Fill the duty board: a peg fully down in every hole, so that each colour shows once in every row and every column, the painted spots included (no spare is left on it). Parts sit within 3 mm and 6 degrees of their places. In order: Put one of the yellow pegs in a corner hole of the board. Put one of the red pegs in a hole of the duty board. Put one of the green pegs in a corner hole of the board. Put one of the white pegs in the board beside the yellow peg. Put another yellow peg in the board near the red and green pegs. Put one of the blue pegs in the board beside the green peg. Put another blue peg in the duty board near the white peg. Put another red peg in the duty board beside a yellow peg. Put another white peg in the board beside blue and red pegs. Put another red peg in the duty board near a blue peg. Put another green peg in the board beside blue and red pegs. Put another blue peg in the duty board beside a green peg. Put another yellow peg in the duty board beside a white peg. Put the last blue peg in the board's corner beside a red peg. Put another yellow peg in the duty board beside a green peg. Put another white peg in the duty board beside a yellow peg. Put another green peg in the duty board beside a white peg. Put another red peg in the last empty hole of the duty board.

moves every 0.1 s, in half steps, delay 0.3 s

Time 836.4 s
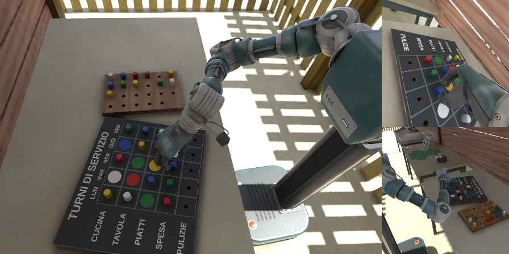C556 R496661331499600500418499443031t515523624i524570626m507570625r490541559l478541553e539638421

R455492596501516498500r500500502
R454498598502516501500r500500502
R454500598502516501500r500500502l500500502
R454500598500516500500r500500502l500500501e529474557
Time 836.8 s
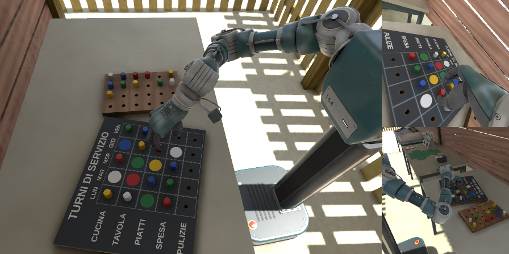C556 R488654349500600500412500452034t515522624i524571626m507571625r490540564l479539558e541633433

R454498598500516500500e528472552
R454500598500516500500e526474545
R455500596502516501500
R454500598502516501500
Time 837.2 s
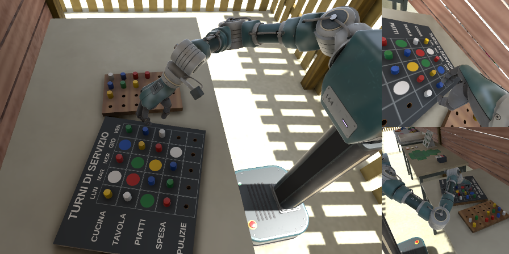C556 R478654369500600500408500462034t515522624i524571626m507571625r490540566l479539559e547628444

R454502598502516501500
R454506598500516500500
R455512596500516500500
R456516595499516502500
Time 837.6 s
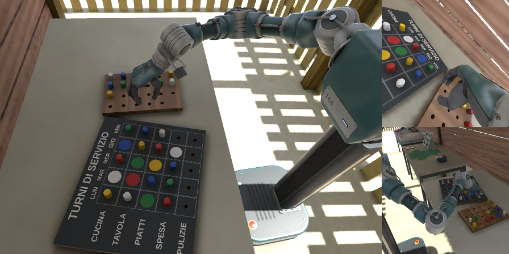C556 R470654387500600500404500471034t515522624i524571626m507571625r490540566l479539559e552624451

R463522580501514503500
R472524560502510501500
R485522535502506501500
R494518517
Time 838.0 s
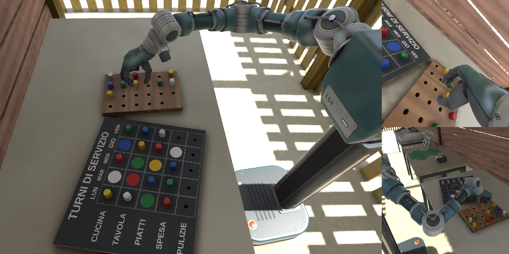C556 R460658409500600500401500483034t515522624i524571626m507571625r490540566l479539559e555622454

R500510506
hold
hold
hold
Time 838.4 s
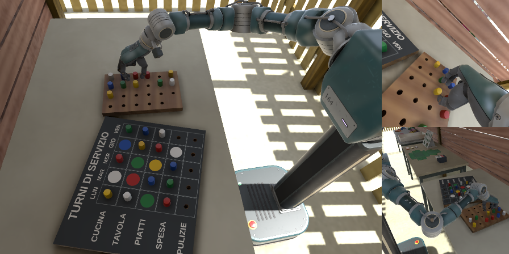C556 R457662414500600500401500485034t515522624i524571626m507571625r490540566l479539559e555623454

hold
R503512499t500502500i500495499m500497500
R503526499t500508500i500490499m500491500
R503534499t500512500i500494500m500489500
R503528499i500496500m500494500
